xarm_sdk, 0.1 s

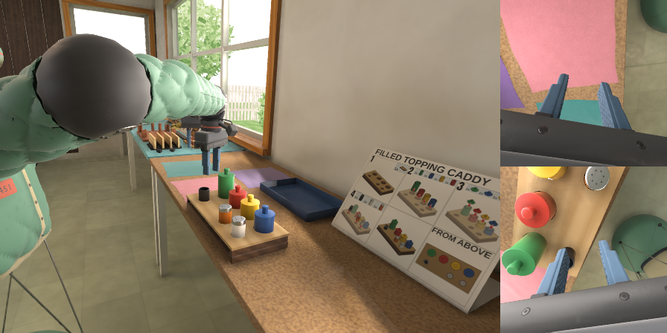R 678 60 969, 0 0 -100, -57 -82 0, 40. L 614 392 969, 0 0 -100, -100 0 0, 40. Base. Camera 676 -787 1235, 14 95 -29, 99 -13 5
right.set_servo_cartesian([678.4, 59.8, 968.5, 179.8, -0.1, -34.8])
right.set_gripper_position(309)
left.set_servo_cartesian([613.9, 392.0, 968.9, 179.8, 0.0, -90.0])
left.set_gripper_position(309)
base.move(0.0, 0.0, 0.0)

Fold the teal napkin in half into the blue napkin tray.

right.set_servo_cartesian([668.5, 78.6, 968.7, 179.9, -0.2, -43.0])
left.set_servo_cartesian([613.9, 391.8, 968.9, 179.8, 0.0, -90.0])
